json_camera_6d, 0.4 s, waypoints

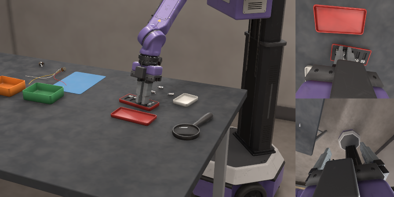R 54 -461 1840, 0 92 40, -25 -39 89, 94. L -18 4 1483, -15 97 20, -81 -23 53, 14. Camera 628, 0 -92 -40
{"right": {"position": [0.054, -0.461, 1.840], "rotation": [-0.968, 0.103, -0.229, -0.251, -0.389, 0.886], "gripper": 0.094}, "left": {"position": [-0.018, 0.004, 1.483], "rotation": [-0.564, 0.078, -0.822, -0.812, -0.234, 0.534], "gripper": 0.014}}

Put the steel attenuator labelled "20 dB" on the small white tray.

{"right": {"position": [0.054, -0.461, 1.840], "rotation": [-0.968, 0.103, -0.229, -0.251, -0.389, 0.886], "gripper": 0.094}, "left": {"position": [-0.018, 0.006, 1.484], "rotation": [-0.564, 0.078, -0.822, -0.812, -0.235, 0.535], "gripper": 0.008}}
